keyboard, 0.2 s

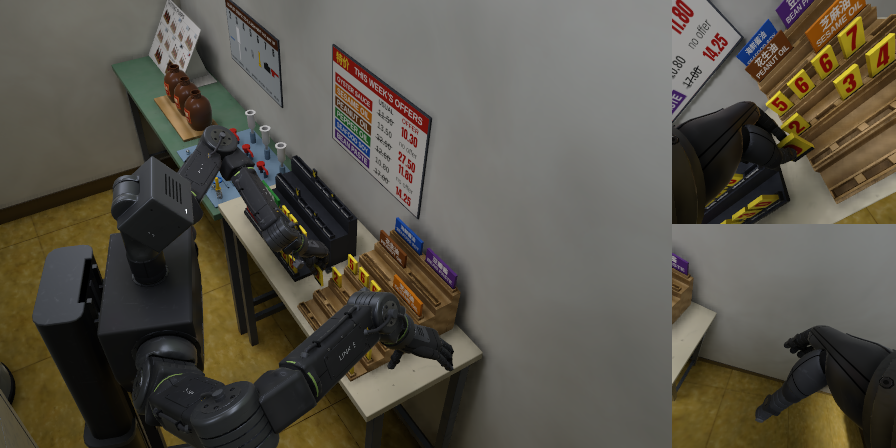R 157 938 663, 0 100 0, 98 0 19, 81, tips 13 -10 103, 18 89 104, 3 90 105, -11 90 102, -24 88 86. L -44 1209 1148, 1 100 0, -85 1 -52, 0, tips 13 -31 105, 13 -48 105, 5 -37 59, -9 -35 52, -18 -33 47. Base. Camera 1344, 0 67 74, 100 0 0

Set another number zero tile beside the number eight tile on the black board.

L> a8 r8 w45
